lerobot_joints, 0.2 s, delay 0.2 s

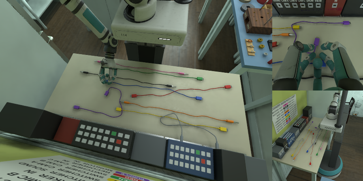R joints 88 71 137 -70 -60 110, 272 -185 40, 82 1 -58, -46 -59 -66, 25, tips 0 -28 146, 27 -9 147, 8 11 147, 12 -16 93, -12 -4 147. Torso joints 856. Base. Camera 598 126 735, -39 -15 -91, -21 97 -7
{"j1.pos": 87.9, "j2.pos": 71.4, "j3.pos": 137.3, "j4.pos": -70.1, "j5.pos": -60.3, "j6.pos": 110.4, "grip.pos": 16, "thumb_x.pos": 0.0, "thumb_y.pos": -28.1, "thumb_z.pos": 146.4, "index_x.pos": 27.3, "index_y.pos": -9.2, "index_z.pos": 146.7, "middle_x.pos": 7.8, "middle_y.pos": 10.6, "middle_z.pos": 146.9, "ring_x.pos": 12.0, "ring_y.pos": -16.5, "ring_z.pos": 93.3, "little_x.pos": -12.4, "little_y.pos": -4.0, "little_z.pos": 147.2, "t1.pos": 856.1, "forward.pos": 0.0, "left.pos": 0.0, "turn_left.pos": 0.0}

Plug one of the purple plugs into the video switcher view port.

{"j1.pos": 83.9, "j2.pos": 72.7, "j3.pos": 138.3, "j4.pos": -63.6, "j5.pos": -64.5, "j6.pos": 109.7, "grip.pos": 16, "thumb_x.pos": 0.0, "thumb_y.pos": -28.0, "thumb_z.pos": 146.8, "index_x.pos": 27.4, "index_y.pos": -9.1, "index_z.pos": 145.9, "middle_x.pos": 7.2, "middle_y.pos": 9.7, "middle_z.pos": 146.5, "ring_x.pos": 12.1, "ring_y.pos": -16.5, "ring_z.pos": 93.0, "little_x.pos": -11.2, "little_y.pos": -3.8, "little_z.pos": 146.7, "t1.pos": 856.0, "forward.pos": 0.0, "left.pos": 0.0, "turn_left.pos": 0.0}
